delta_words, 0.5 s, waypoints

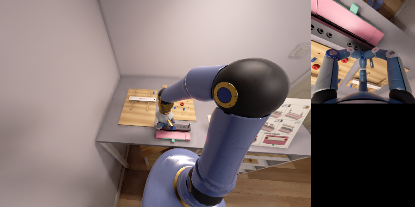R 45 626 335, -1 100 0, -100 -1 8, 7, tips 0 -12 132, 10 5 131, -10 5 132. Base. Head 5 52. Camera 704, 0 78 62, 100 0 0

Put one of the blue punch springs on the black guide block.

R left 1 down 5 away 2 tipaway 0 close 7t500503498i497499497m503497498 B500500500 E500499
